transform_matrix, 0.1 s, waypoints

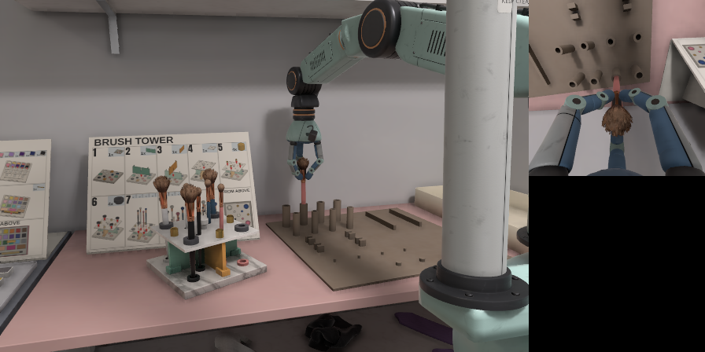R 671 137 149, -1 1 -100, 54 84 0, 11, tips 0 -13 146, 11 6 146, -13 8 146. Base. Camera -365 461 369, 96 -20 -20, -21 -98 -2
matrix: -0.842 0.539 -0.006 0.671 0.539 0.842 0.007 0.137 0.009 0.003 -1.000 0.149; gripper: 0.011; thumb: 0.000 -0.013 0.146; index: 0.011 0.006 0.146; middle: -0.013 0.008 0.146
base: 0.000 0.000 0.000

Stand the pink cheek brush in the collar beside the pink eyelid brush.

matrix: -0.842 0.539 -0.006 0.671 0.539 0.842 0.007 0.137 0.009 0.003 -1.000 0.158; gripper: 0.000; thumb: 0.000 -0.006 0.143; index: 0.002 0.000 0.141; middle: -0.005 0.003 0.141
